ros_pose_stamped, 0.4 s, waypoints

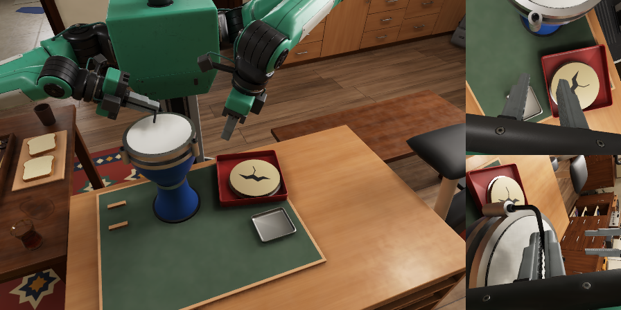R 432 -50 320, 7 87 -49, 13 48 87, 4. L 560 111 316, -17 -30 -94, -88 47 1, 32. Base. Camera 1113 7 753, -72 14 -68, 23 97 -4
right_pose: {position: {x: 0.4318, y: -0.0498, z: 0.3201}, orientation: {x: -0.076, y: -0.861, z: -0.503, w: 0.002}}
right_gripper: {position: 0.0043}
left_pose: {position: {x: 0.5600, y: 0.1112, z: 0.3157}, orientation: {x: 0.506, y: -0.845, z: 0.086, w: 0.152}}
left_gripper: {position: 0.0320}
base: {forward: 0.0000, left: 0.0000, turn_left: 0.000}

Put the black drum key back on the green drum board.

right_pose: {position: {x: 0.4317, y: -0.0495, z: 0.3330}, orientation: {x: -0.075, y: -0.861, z: -0.503, w: 0.002}}
right_gripper: {position: 0.0000}
left_pose: {position: {x: 0.5597, y: 0.1110, z: 0.3158}, orientation: {x: 0.506, y: -0.845, z: 0.086, w: 0.152}}
base: {forward: 0.0001, left: 0.0000, turn_left: 0.000}
